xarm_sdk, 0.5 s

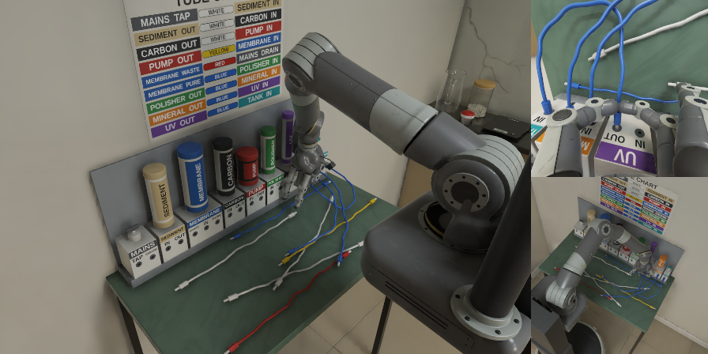R 656 -219 931, 9 -16 -98, -12 98 -17, 0, tips 0 -13 159, 30 101 174, 0 8 161, -30 94 176. Base. Camera -139 623 1715, 65 -53 -55, -63 -78 0
arm.set_servo_cartesian([656.4, -218.9, 931.4, -170.0, 3.7, -172.5])
arm.set_gripper_position(0)
arm.move_thumb(0.0, -13.1, 159.3)
arm.move_index(30.3, 100.6, 174.3)
arm.move_middle(0.0, 8.0, 160.9)
arm.move_ring(-30.3, 94.0, 176.5)
base.move(0.0, 0.0, 0.0)

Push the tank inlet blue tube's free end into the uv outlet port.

arm.set_servo_cartesian([662.9, -216.1, 935.4, -170.0, 3.8, -172.4])
arm.move_thumb(0.0, 5.0, 147.1)
arm.move_index(30.3, 100.3, 174.4)
arm.move_middle(0.0, -18.2, 141.6)
arm.move_ring(-30.3, 94.0, 176.4)
